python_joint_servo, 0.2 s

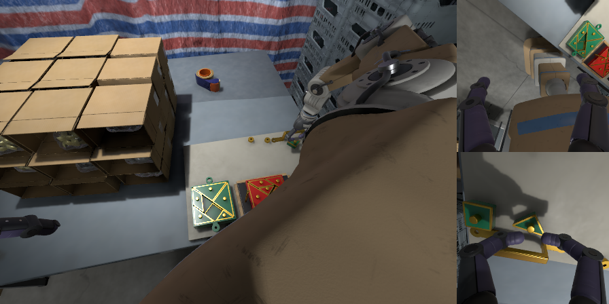R joints 52 81 -110 70 -32 11 23, 176 -644 68, 1 1 -100, 44 90 1, 22, tips 0 -20 130, 0 19 130. L joints 133 18 -84 120 -83 45 -73, 254 127 503, 0 0 -100, 0 -100 0, 126, tips 0 75 146, 0 -74 147. Torso joints 623. Base. Head -48 56. Camera 62 -56 730, 37 -41 -83, -74 -67 0
right.servo_j([0.902, 1.413, -1.924, 1.230, -0.552, 0.195, 0.406])
right.gripper.move(0.022)
right.move_thumb(0.000, -0.020, 0.130)
right.move_index(0.000, 0.019, 0.130)
left.servo_j([2.330, 0.318, -1.465, 2.101, -1.456, 0.785, -1.270])
left.gripper.move(0.126)
left.move_thumb(0.000, 0.075, 0.146)
left.move_index(0.000, -0.074, 0.147)
torso.move(0.623)
base.move(0.000, 0.000, 0.000)
head.move(-0.839, 0.977)

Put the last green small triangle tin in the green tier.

right.servo_j([0.882, 1.394, -1.926, 1.206, -0.533, 0.193, 0.447])
right.move_index(0.000, 0.020, 0.130)
left.servo_j([2.330, 0.318, -1.465, 2.101, -1.456, 0.786, -1.269])
